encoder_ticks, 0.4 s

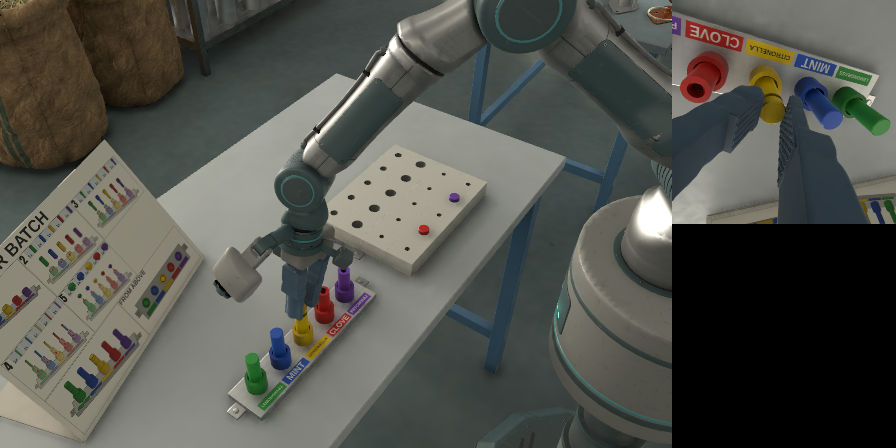R joints -22 43 98 18 33 21, 575 264 101, 5 20 -98, 24 95 21, 19. Torso joints 269. Base. Camera 220 849 929, 31 -66 -68, -92 -39 -4
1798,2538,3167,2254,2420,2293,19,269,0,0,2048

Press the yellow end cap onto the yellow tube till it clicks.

1798,2551,3167,2261,2408,2285,10,269,0,0,2048
